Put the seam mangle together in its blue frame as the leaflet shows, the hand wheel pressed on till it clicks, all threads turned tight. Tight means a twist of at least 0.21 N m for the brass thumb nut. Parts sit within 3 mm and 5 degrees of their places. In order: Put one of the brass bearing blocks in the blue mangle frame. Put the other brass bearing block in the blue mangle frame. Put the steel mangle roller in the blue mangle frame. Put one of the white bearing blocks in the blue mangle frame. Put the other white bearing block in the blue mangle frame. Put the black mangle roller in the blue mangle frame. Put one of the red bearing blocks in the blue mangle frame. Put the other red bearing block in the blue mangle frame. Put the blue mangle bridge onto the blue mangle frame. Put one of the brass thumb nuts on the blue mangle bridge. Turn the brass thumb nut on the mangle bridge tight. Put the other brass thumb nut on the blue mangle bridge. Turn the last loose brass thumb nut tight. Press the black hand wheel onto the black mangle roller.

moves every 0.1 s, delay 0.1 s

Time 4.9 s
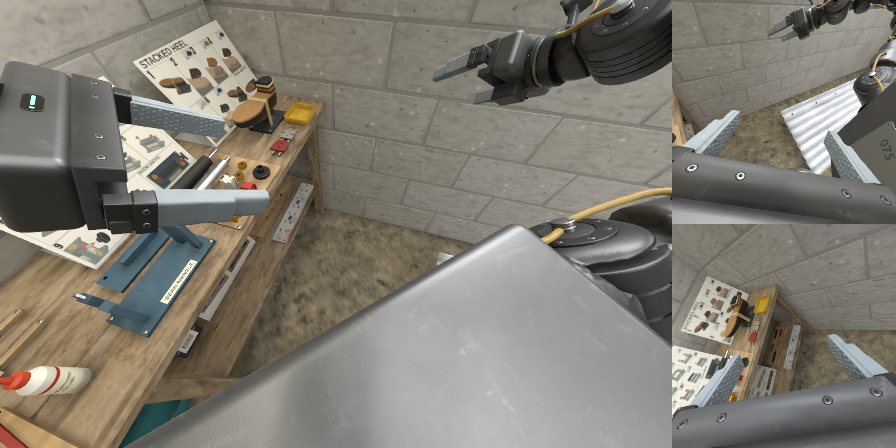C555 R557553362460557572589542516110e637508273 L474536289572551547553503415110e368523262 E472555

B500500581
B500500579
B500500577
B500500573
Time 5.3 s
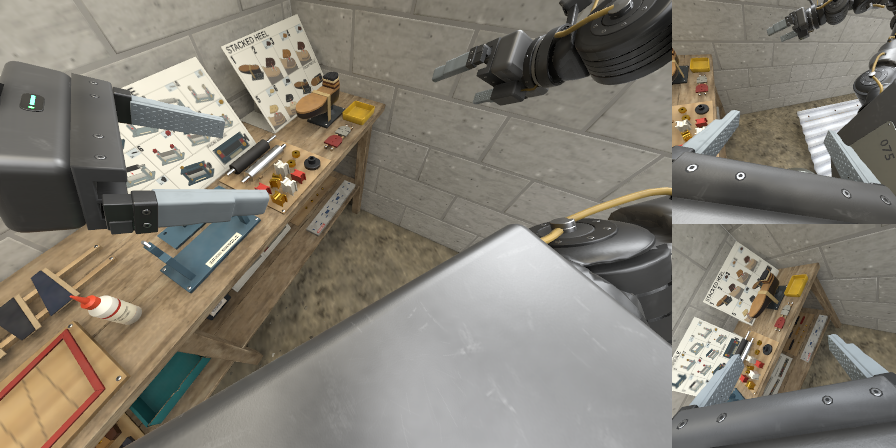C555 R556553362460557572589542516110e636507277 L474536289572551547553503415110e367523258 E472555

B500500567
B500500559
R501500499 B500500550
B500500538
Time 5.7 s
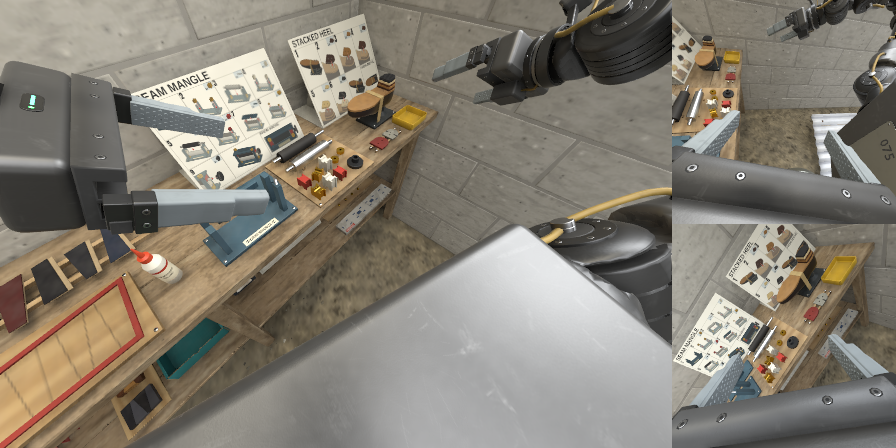C555 R556553362460557572589542516110e636507277 L474536289572551547553503415110e367523259 E472555

B500500527
R502500500 B500500516
R502500499 L501500500
hold
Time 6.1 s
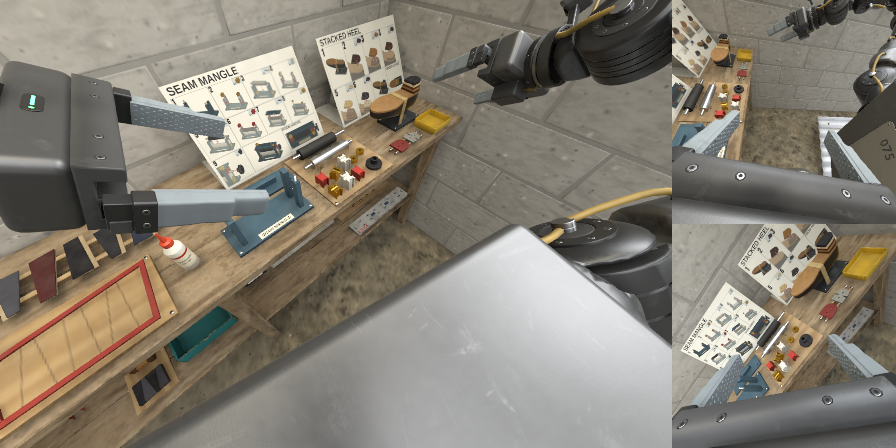C555 R557553362460557572589542516110e636508277 L474536289572551547553503415110e367523259 E472555

R501500500
hold
L500500500
hold
hold
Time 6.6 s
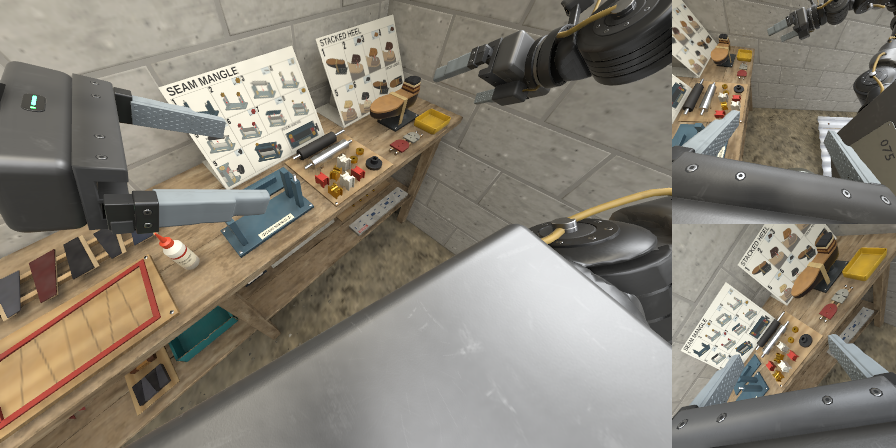C555 R557553362460557572589542516110e636508277 L474536289572551547553503415110e367523259 E472555

E504495
E517477
E535453
E545439
E540446
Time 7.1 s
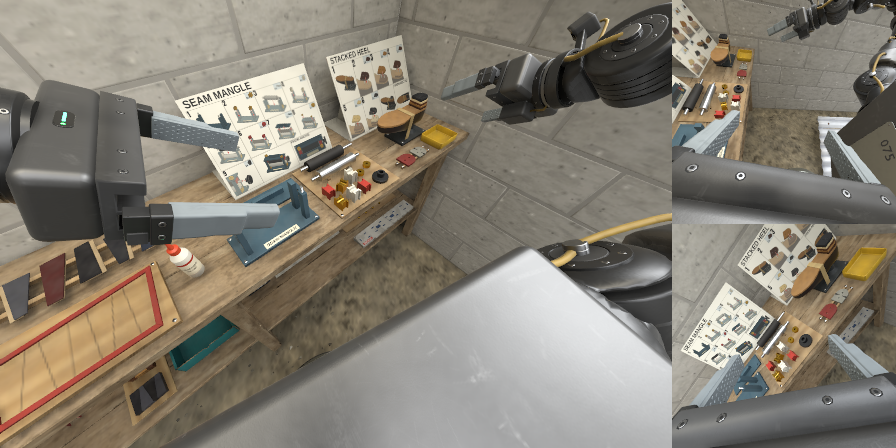C549 R568555355467557575590542508110e639511264 L480539289576551541545503411110e370526268 E476549

hold
hold
hold
hold
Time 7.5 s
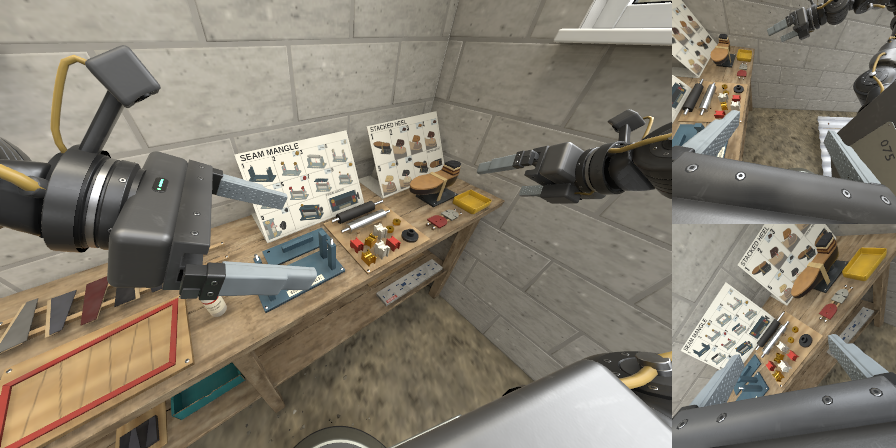C540 R582559344475557578591542498110e643514246 L487543289580551532535503406110e376529280 E483540

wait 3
R500500500
R500502501500500501500
R501506502500500502500
R502510504500501504500
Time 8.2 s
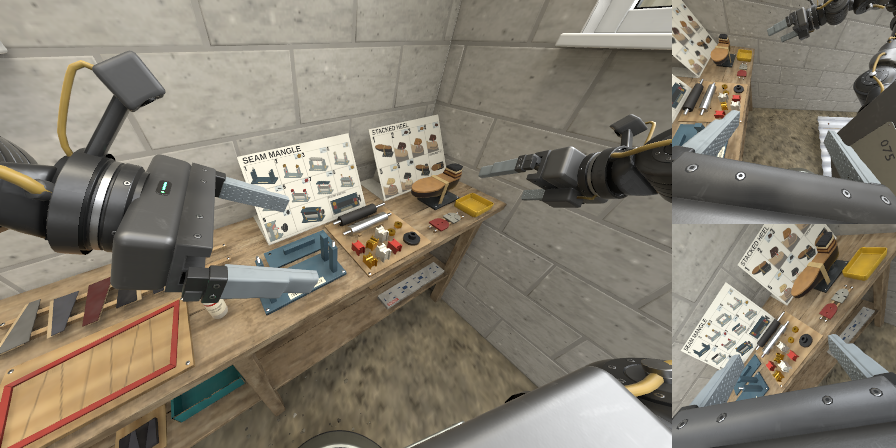C540 R582560345475557578590543498110e644516246 L487543289580551532535503406110e376529281 E483540

R501515505499501505500e511523508
R499520507499501507500e512531513
R496525509498500508500e513537517
R491529511498499508500e512539521
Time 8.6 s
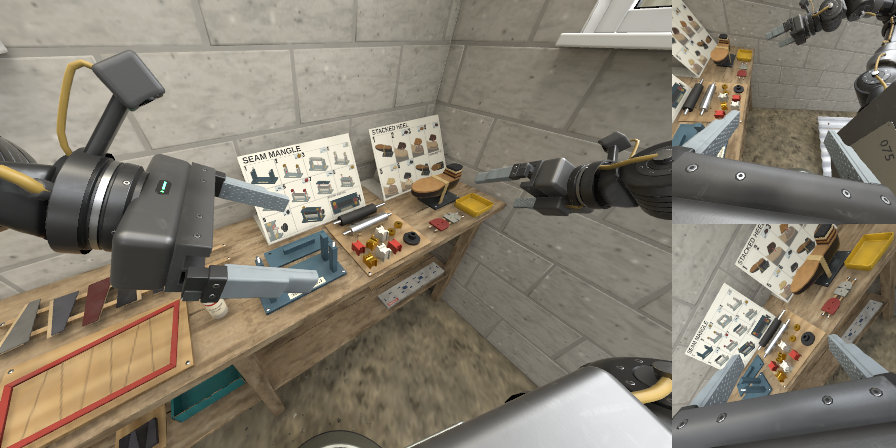C540 R582567347470555578586551497110e648527251 L487543289580551532535503406110e376529280 E483540

R484533512497497508500e509541528
R476536512497496507500e507545534
R468538513497494506500e502546541
R460538512497493505500e497544547
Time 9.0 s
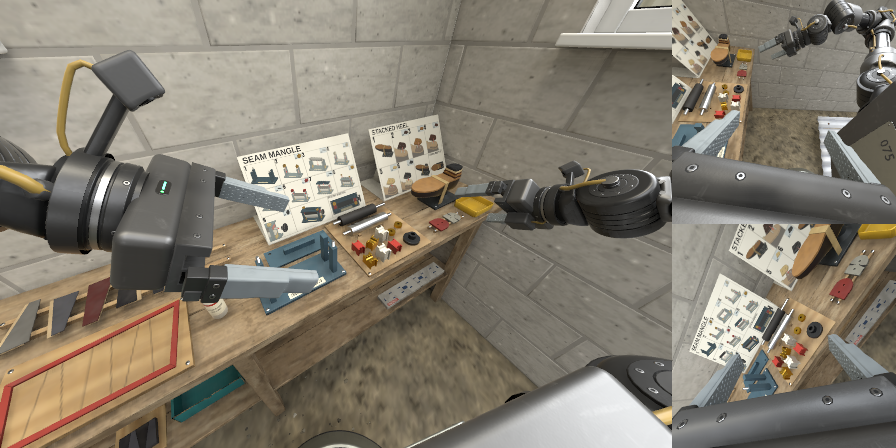C540 R574581352461555574581559499110e650544263 L487543289580551532535503406110e376529281 E483540

R453537511497491502500e491536552
R446535508497489500500
R442533506498487497500e477524561
R441530503499486494500e472516561
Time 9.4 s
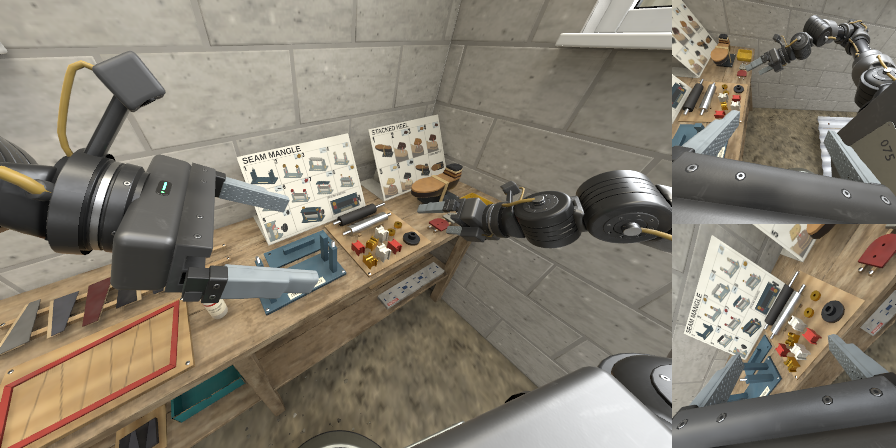C540 R554595355451557565580560508110e645556284 L487543289580551532535503406110e376529280 E483540

R443526501501485491500e469505560
R447523498503485488500e466495558
R454521497504485486500e463488552
R462517498505486484500e461479548
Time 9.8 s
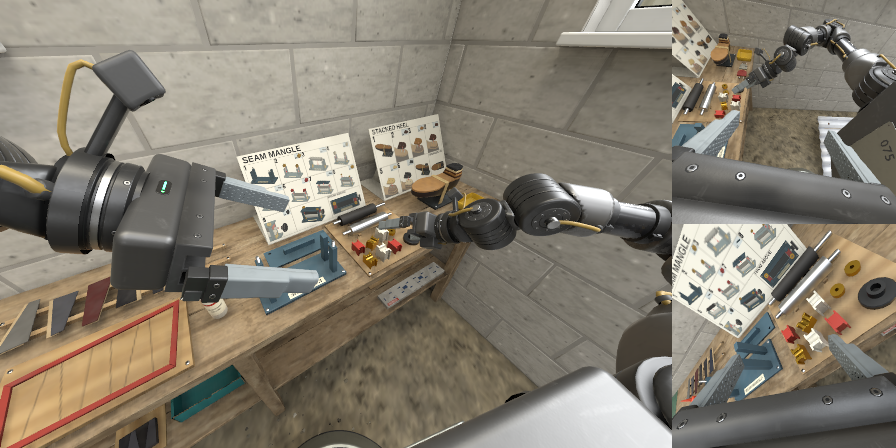C540 R533604356447563557584547526110e632556306 L487543289580551532535503406110e376529280 E483540

R470515499507487483500e461475541
R478511501508489483500e462473535
R485510502508490483500e465472527
R491506504508492484500e468470521
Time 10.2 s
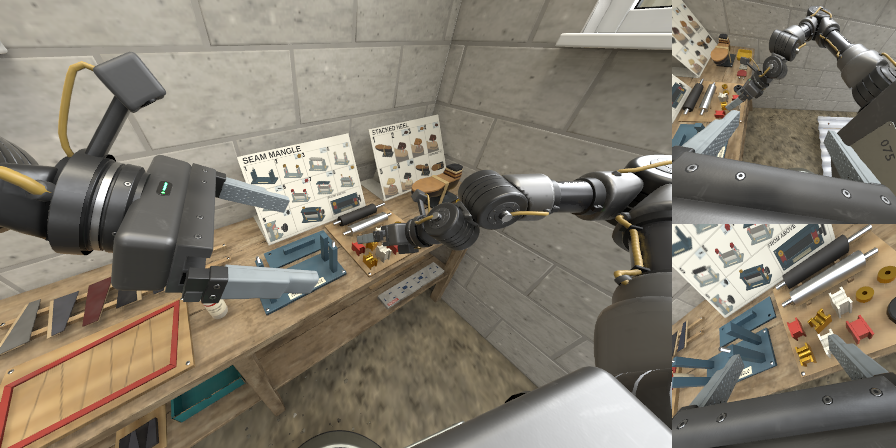C540 R525609356452568555587527541110e621549318 L487543289580551532535503406110e376530280 E483540

R496504505508493486500e471472516
R499501506507495488500e477475511
R501500506506496490500e481480508
R502500505505498492500e485485506
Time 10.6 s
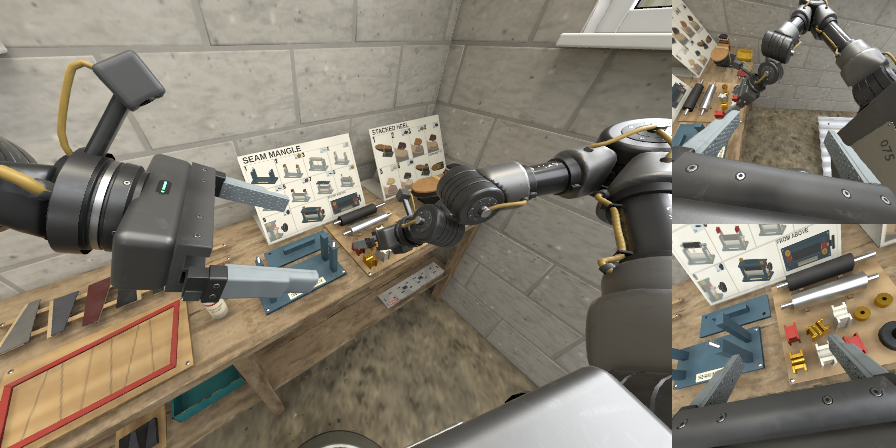C540 R523610358461571559586505551110e609536325 L487543289580551532535503406110e376529280 E483540

R502500503503499495500e491490503
hold
hold
hold
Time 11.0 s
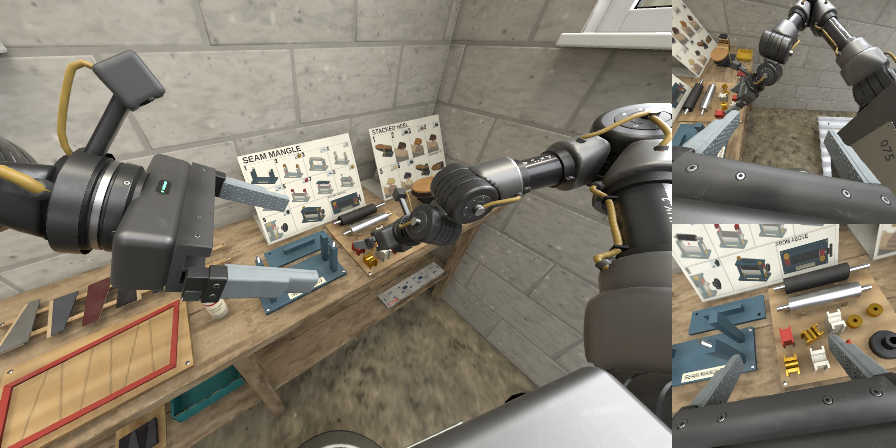C540 R524610359463571560585500552110e606534326 L487543289580551532535503406110e376529280 E483540

R500507499500500500460 L486500500500497500500
R499514499500500500460 L473500501500495500500
R499516499500500500460 L467500501500494500500
R499511500500499500460 L472500500500495500500e467487459
R500509500500500500460 L477501500500495501500e463466439
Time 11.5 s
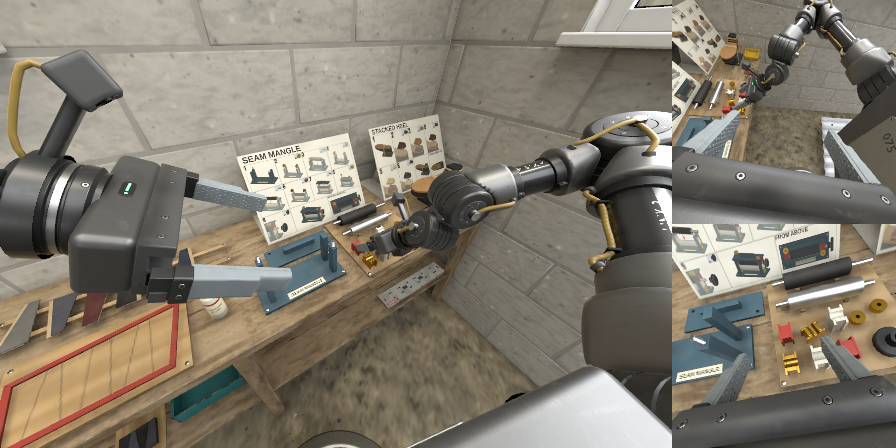C540 R523615359463571560585500552077e607538327 L478543289578551536541503409110e366529271 E483540

R501509499500500500470 L478500500500495501500e465452421
R501508499 L479500499500496500500e477451420
R500507499 L480499500500497499500e488455426
R500506500 L482499501500497499500e499458435
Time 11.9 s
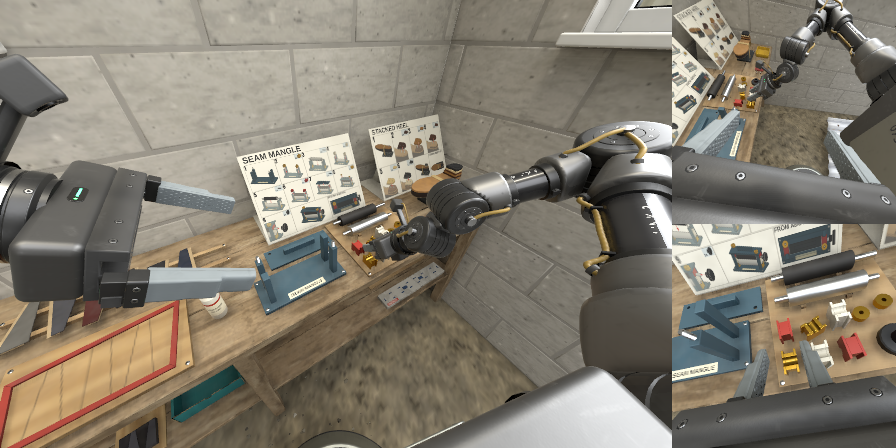C540 R523618359463571560585500553040e606541328 L470543289575551541546504411110e356511242 E483540

R500507500 L484499501500497500500e508458442
R501506501 L484499500499497500500e517456444
R501506500 L485501499499497500500e527454447
R500507499 L479500501500496500500e530459449
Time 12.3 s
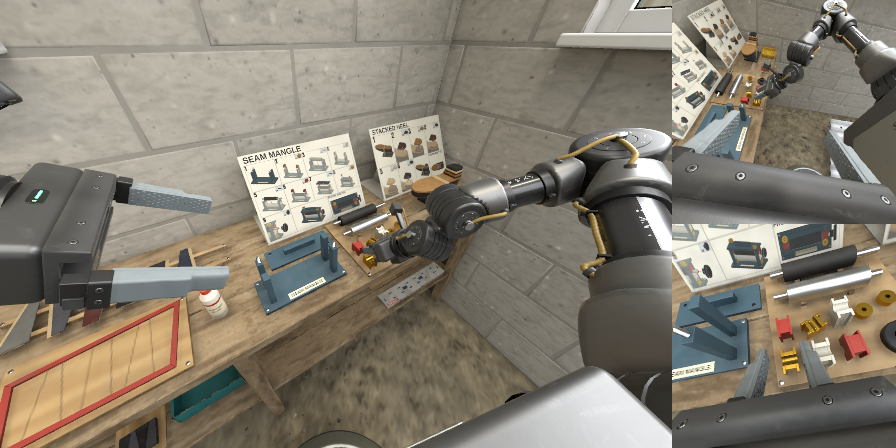C540 R523620359463571560585500553040e607543328 L464543289574551543549503413110e359499225 E483540

R500512499 L466499501500493500500e511485453
R500519500 L454499501500491500500e481520460
R499526500 L447501499500490500500e462547468
R498529500 L445502498500490500500e459557473
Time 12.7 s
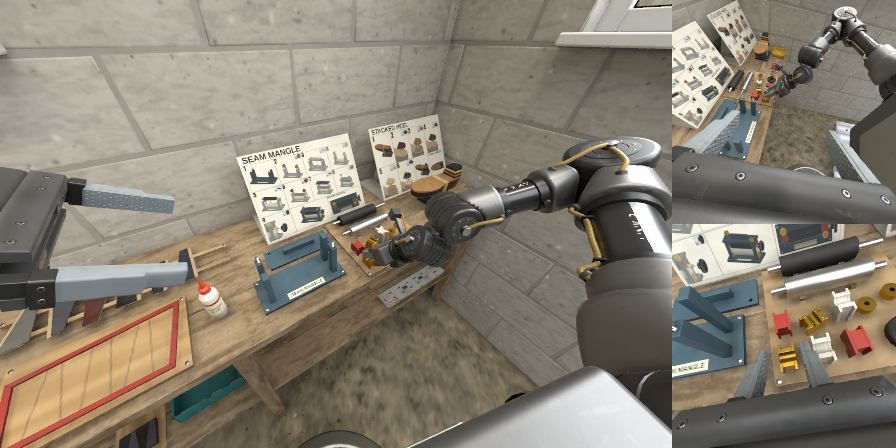C540 R523625359463571560585500553040e606547328 L452542289571551549555503417110e362493207 E483540

R499526499 L447501498500489500500e464559476
R501519500 L455501498499490501500e472553482
L472501499
R501503500
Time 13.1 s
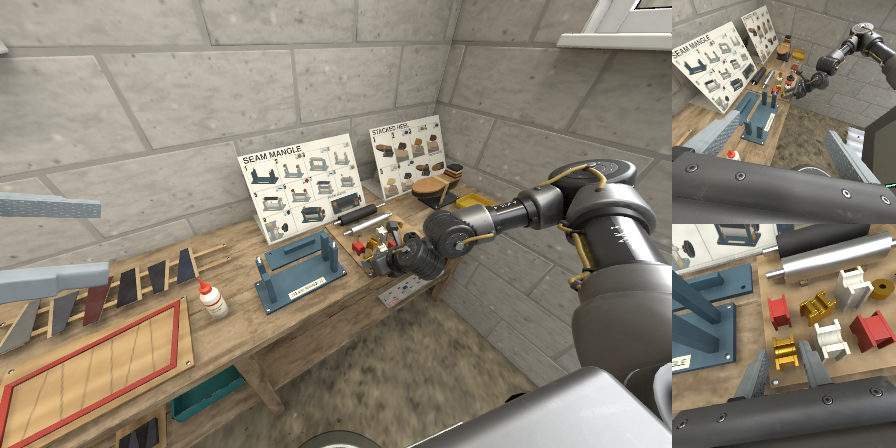C540 R523635359463571560585500553040e608556328 L432542288563550559566503425110e348518197 E483540

hold
hold
R500500500500500500460 L489500499500497500500
R500499500 L479500498500496500500e491522493
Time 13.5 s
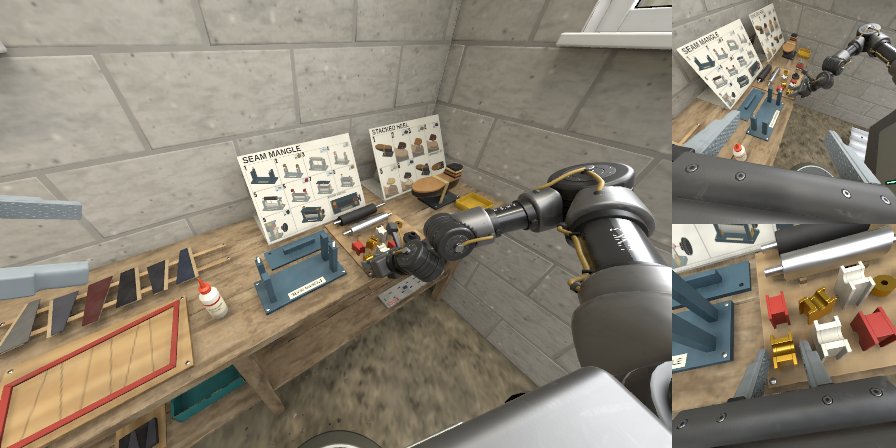C540 R523635359463571560585500553040e608556328 L430543288563551559567503426110e348517197 E483540

R499491500 L481500498e492521496
R498481501 L491500499500498500500e496510499
R495468507 Le500501500
R492459514
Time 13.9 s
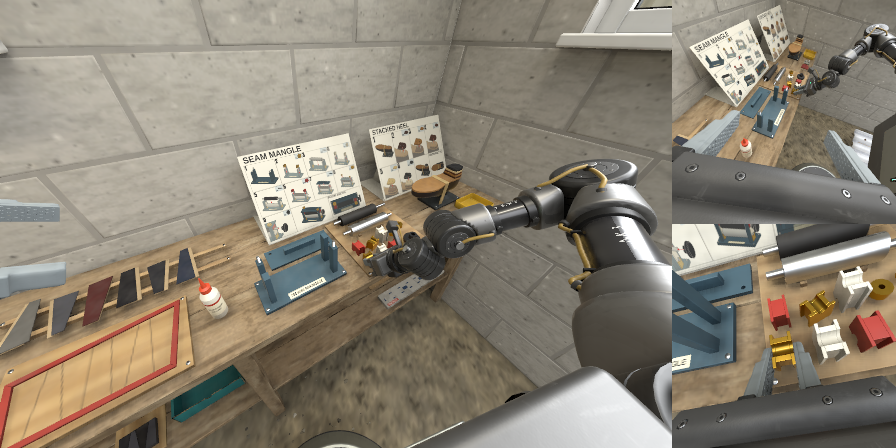C540 R523632359463571560585500553025e608554328 L425543288560551561570503429110e346524195 E483540

R486451520
R481448521500500500500e480455503
R473447514e472453504 L498501500
R467451505e463453505
